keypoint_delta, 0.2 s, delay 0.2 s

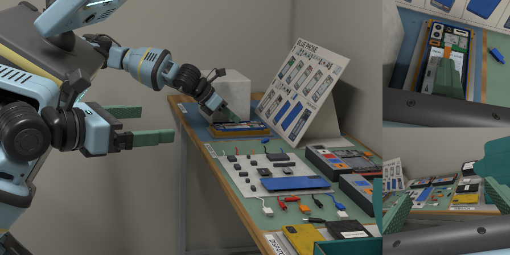R -64 288 997, 87 7 50, 49 8 -87, 110. L 149 539 1931, 75 64 15, 19 0 -98, 0. Base. Camera 585, 0 28 96, 100 -1 0

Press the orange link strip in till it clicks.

L500507501 B500500500
